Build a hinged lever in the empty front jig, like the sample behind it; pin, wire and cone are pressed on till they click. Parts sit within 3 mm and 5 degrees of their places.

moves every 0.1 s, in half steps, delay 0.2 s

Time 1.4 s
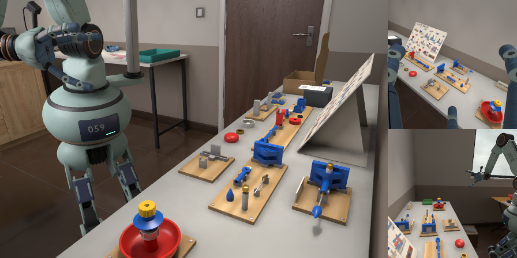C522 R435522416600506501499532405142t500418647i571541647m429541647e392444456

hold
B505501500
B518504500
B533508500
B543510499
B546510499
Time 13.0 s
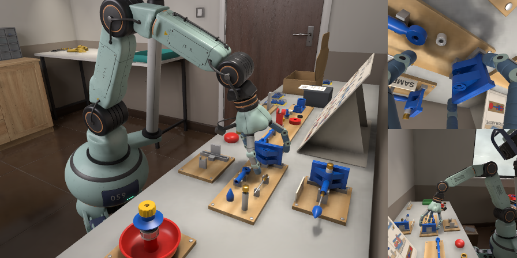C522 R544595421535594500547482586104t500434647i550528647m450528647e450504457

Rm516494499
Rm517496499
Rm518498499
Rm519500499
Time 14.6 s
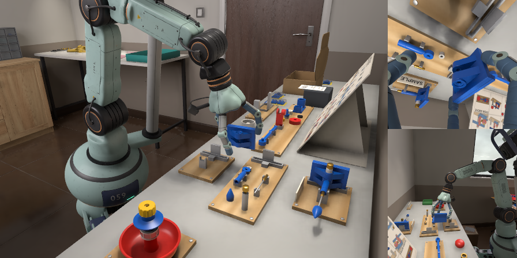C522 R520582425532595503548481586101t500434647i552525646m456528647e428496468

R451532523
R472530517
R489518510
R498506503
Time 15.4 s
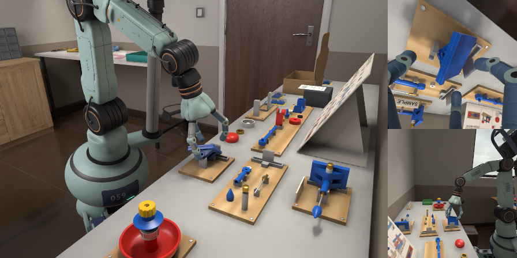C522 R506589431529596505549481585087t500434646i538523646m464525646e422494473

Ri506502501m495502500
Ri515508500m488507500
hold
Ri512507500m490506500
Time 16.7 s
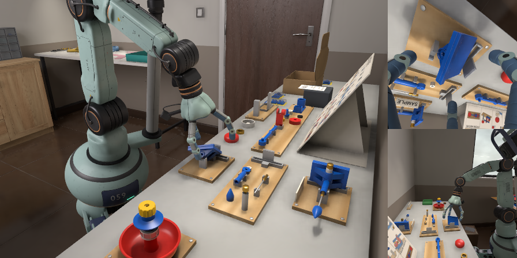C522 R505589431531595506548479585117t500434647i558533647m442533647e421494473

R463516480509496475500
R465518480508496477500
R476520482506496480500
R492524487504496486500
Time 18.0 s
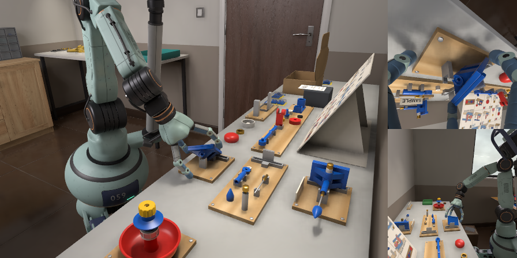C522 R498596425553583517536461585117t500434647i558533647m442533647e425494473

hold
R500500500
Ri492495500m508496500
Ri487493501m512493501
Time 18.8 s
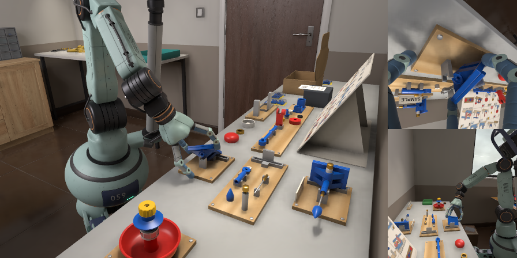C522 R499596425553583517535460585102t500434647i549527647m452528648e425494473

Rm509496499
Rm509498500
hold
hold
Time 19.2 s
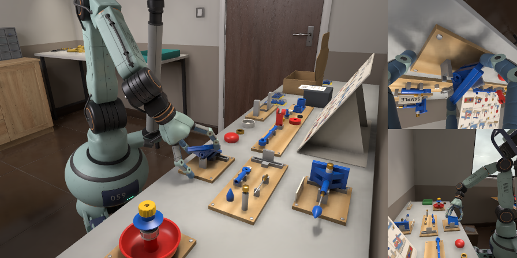C522 R499596425553583517535460585101t500434647i548526647m452526647e425494473

R499484497498502503500
R501470498493502507500
R502470504487504516500
R504478505482506520500
R506482506479508522500
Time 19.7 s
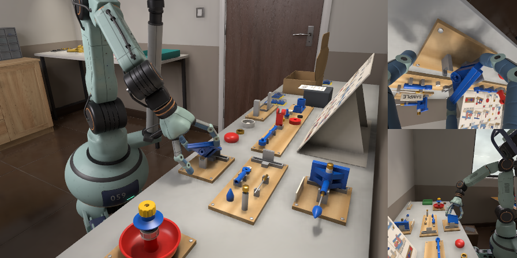C522 R499592425548587512539467586100t500434647i548525647m452526647e422494476

R507482507477508523500
R509482508476508525500
R509484508478510526500
R511486509479510525500
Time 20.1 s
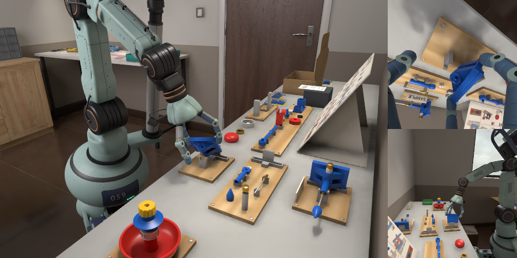C522 R499588426532595494548489587100t500434647i548525647m452526647e416493478

R512486510477510523500
R515490514477508523500
R518490517476508525500
R521494516476510525500
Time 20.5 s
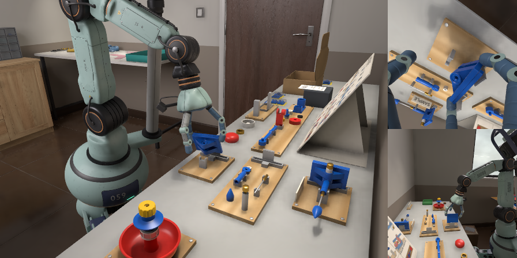C522 R501585428513596477553513584100t500434647i548525647m452526647e418494473

R521494516477510523500
R520496518479508522500
R518496517482506520500
R514498512487506516500
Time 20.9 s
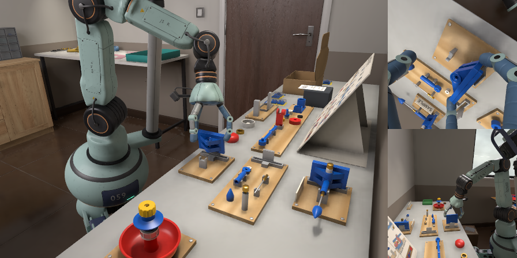C522 R505584431494592460554536576100t500434647i548525647m452526647e428496468

R509498508491504511500
R504498505494502506500
hold
R500500500
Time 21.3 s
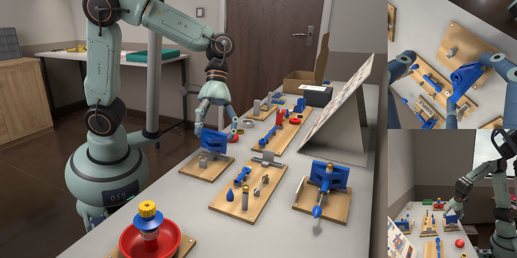C522 R507583433485587454553547571100t500434647i548525647m452526647e435497467

hold
hold
R499504502
R501510503499500497500
R501510503
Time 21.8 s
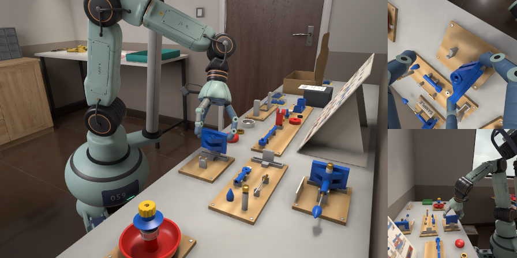C522 R507583433485587454553547571100t500434647i548525647m452526647e436497467

R501510503
R501510503501500498500
R501510503499500497500
R501508503499500497500
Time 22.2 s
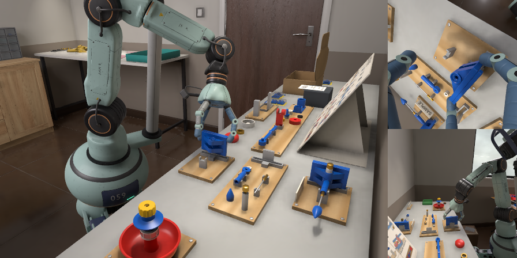C522 R507586434486587453554546571100t500434647i548525647m452526647e436497467

R501510503
R502510501
R503508499498500499500
R502508501494500498500
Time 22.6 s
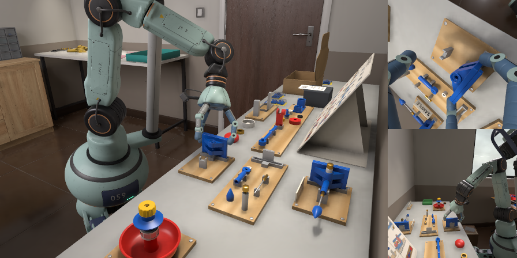C522 R507588434488587453554546570100t500434647i548525647m452526647e436497467

R499508504492500497500
R499510504492500497500
R499508504492500497500
hold
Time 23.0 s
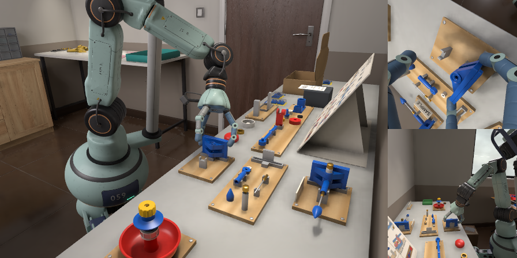C522 R507590435489585449555548568100t500434647i548524647m452525647e437497467

hold
R500502500
hold
Rt500494500i508504500m492505500
Ri511507499m488507499
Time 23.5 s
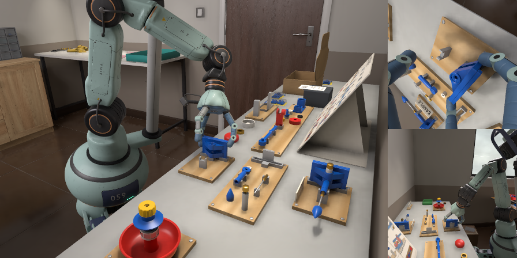C522 R507590435489584447555549567099t500434647i547523647m452525647e437497467

Rt500494500i514509498m486509498
Ri507505499m494504499
Ri499502500m502500500
Ri495500501m506498500
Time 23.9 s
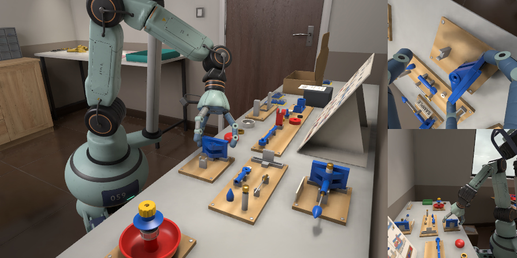C522 R507590435489584447555549567121t500427646i558530646m440532646e437497467

Rt500502500i495499501
Rm504499500
Rt500502500i498500500
hold
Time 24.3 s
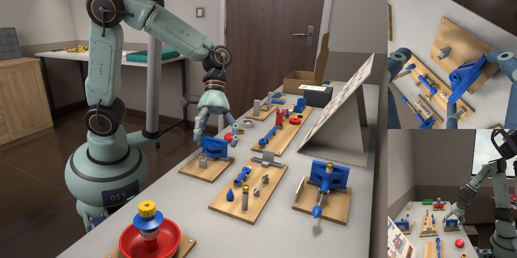C522 R507590435489584447555549567115t500428647i555531646m445531646e437497467

Ri499500500
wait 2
R492482490
R487462480
R488448468506500499500
R496448459513500499500
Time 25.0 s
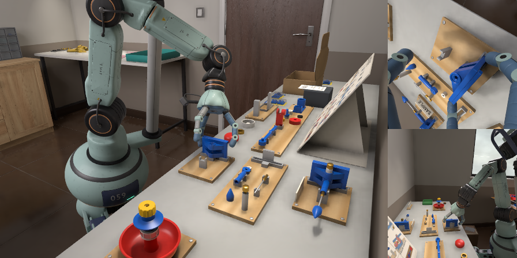C522 R506588434489584447555549567113t500429647i554531646m447530646e434497467

R514468454521498497500
R531490453529498495500
R541504453532498495500
R545508450533496493500
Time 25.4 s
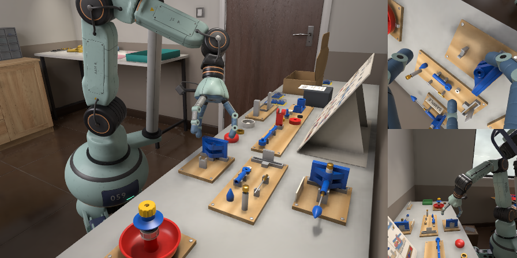C522 R507579425491590458556539573113t500429647i554531646m447530646e433497467

R545516450533496493500
R546526449533496493500
R546538451529496495500
R544544459523496494500
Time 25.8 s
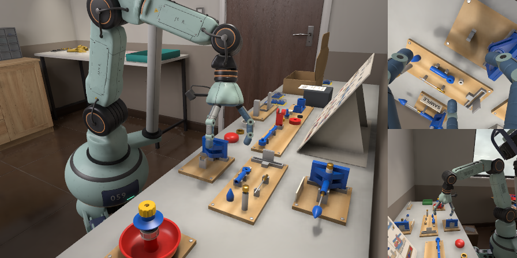C522 R517582416496598482555517582113t500429647i554531646m447530646e445501460

R535540468518498495500
R524530478512500496500
R512516489506500499500
hold
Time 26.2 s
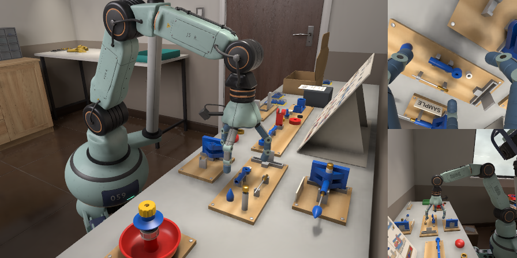C522 R526590408500600499554501584113t500429647i554531646m447530646e455509452

hold
Rt500510500i492495500m510495500
Rt500511500i478487500m522488500
Ri479488500m521488500
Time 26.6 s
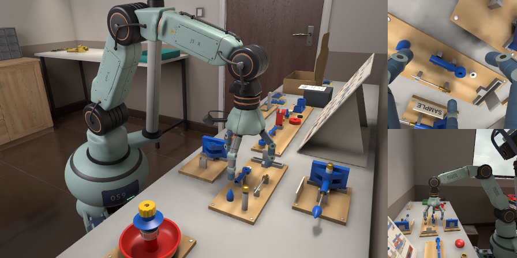C522 R527592407500600501554499584113t500429647i553531646m447530646e455509451

Ri482490500m517490500
hold
Rm505497500
hold
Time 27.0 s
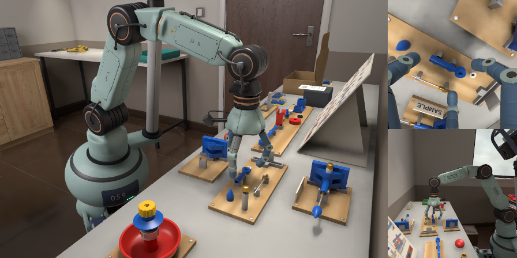C522 R527592407500600501554499584072t500440647i532518647m469518647e455509452

hold
hold
R503516502501498498500
R506530506
R504534505
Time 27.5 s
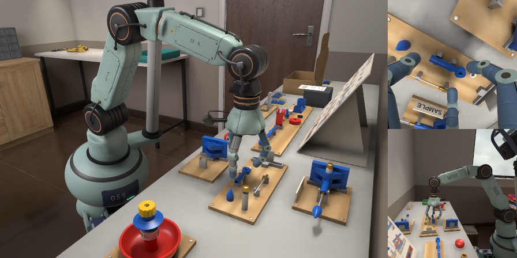C522 R527592407500600501553499585067t500440647i528516647m472516647e456509451

R502530504
R502518501
hold
hold
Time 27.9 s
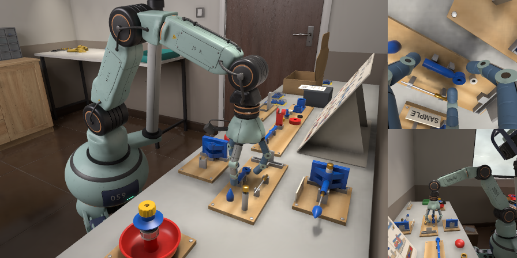C522 R528599408501600501553499585067t500440647i528516647m472516647e457510451

hold
Rt500515500i489494502m511493502
hold
Ri487493501m513493501
Ri488493498m512494498
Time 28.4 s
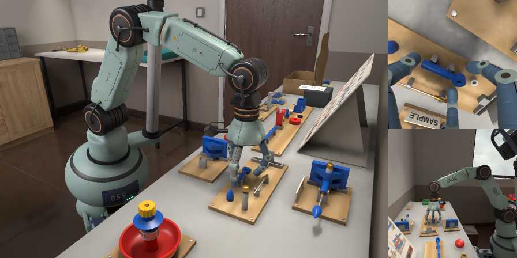C522 R528599408501600501553499585057t500447647i525514648m476514648e457510451

hold
hold
Rt500501500i495497498m504497498
Rt500502500i492496497m506496497
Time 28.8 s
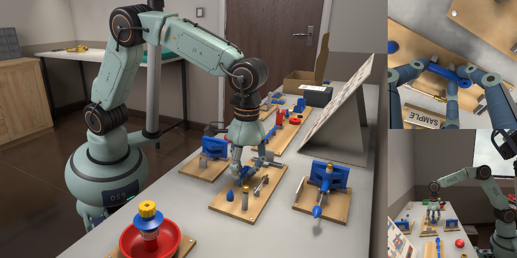C522 R528599408501600501553499585034t500454647i513507648m487507648e457510451

Ri490495496m509496496
Rt500504500i489495496m511496495
Ri488495495m513496494
Rt500506499i486496494m515496493
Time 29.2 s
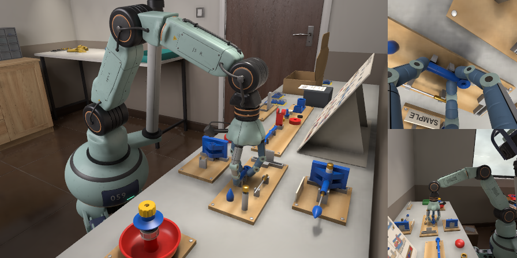C522 R528599408501600501553499585033t500454647i512506647m487506647e457510451

R498496499
R497480501
R492464504498500499500
R470462521493498496500
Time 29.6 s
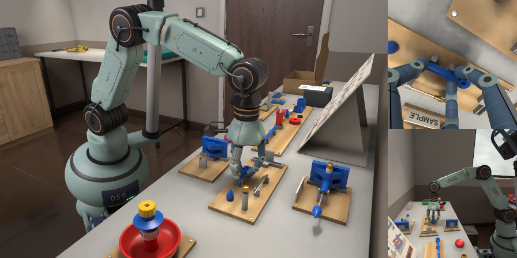C522 R528598408501600501553499585032t500455647i511506648m488506647e456510451

R443470537487498494500
R426478547484498492500
R423488552485498490500
R429496549488498492500
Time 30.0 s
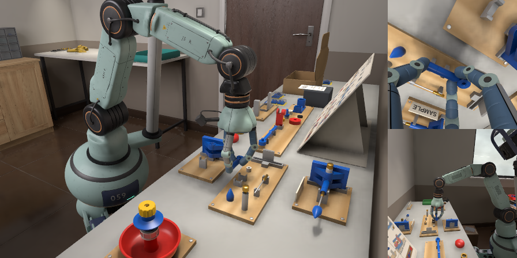C522 R519591413504600494552503585032t500455647i511506648m488506647e442501460

R440502544491500496500
R455508535
R471510526498500499500
R486506515
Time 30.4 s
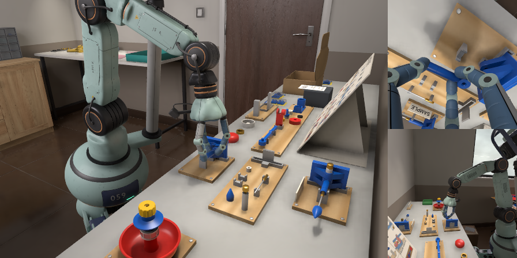C522 R505591423510598485552507585032t500455647i511506648m488506647e427495469

hold
R500500500
hold
R500502500501500503500
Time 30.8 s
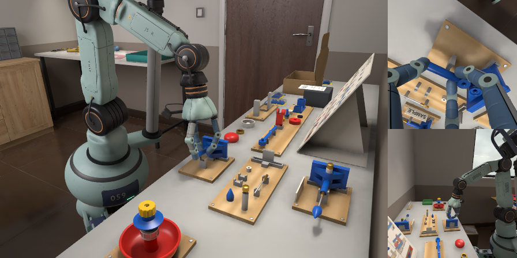C522 R502592426510598485552507585032t500455647i511506648m488506647e425495470

R501506498501500506500
R503512499500500507500
R503514499499500509500
R503514499499500509500
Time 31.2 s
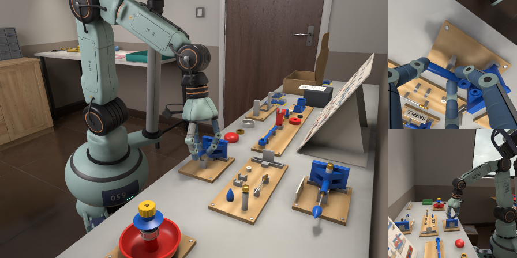C522 R502593426508599486552508585032t500455647i511506648m488506647e427495469

R502512501498500506500
R502506501
R502502504497502501500
R504500505
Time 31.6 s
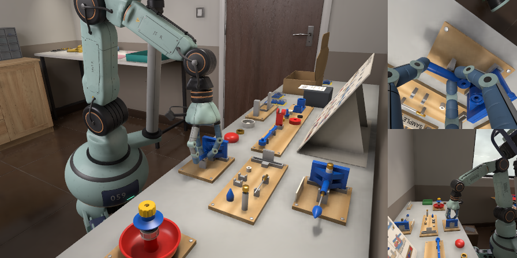C522 R502596426502599485551512585032t500455647i511506648m488506647e430496467

R502498504500500500500
R501496503
hold
R502496501
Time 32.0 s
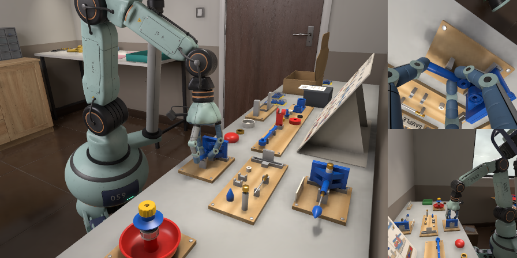C522 R503595426502599484552513585032t500455647i511506648m488506647e430496467

hold
R501498503501500498500
R501502503504500498500
R501504503505500496500
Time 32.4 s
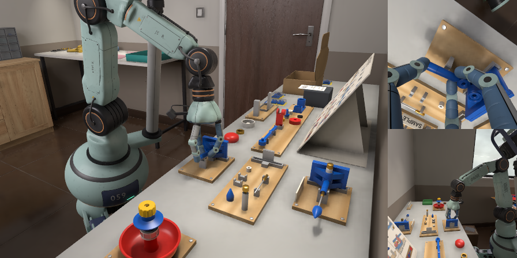C522 R503595427502599484551513585032t500455647i511506648m488506647e429496467

R502502501504500498500
R500500500
hold
hold
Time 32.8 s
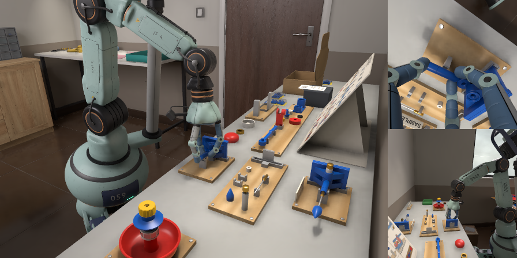C522 R503595427504599487552509585032t500455647i511506648m488506647e429496467

R502502504505500496500
R503504507509500494500
R504504508510500492500
R506504509510500492500
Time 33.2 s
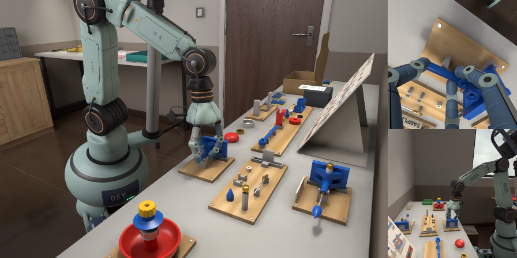C522 R504596428506599490552505585031t500455647i511506648m488506647e429496468

R506502509508500496500
R504502508505500496500
R503502507504500498500
R502502504
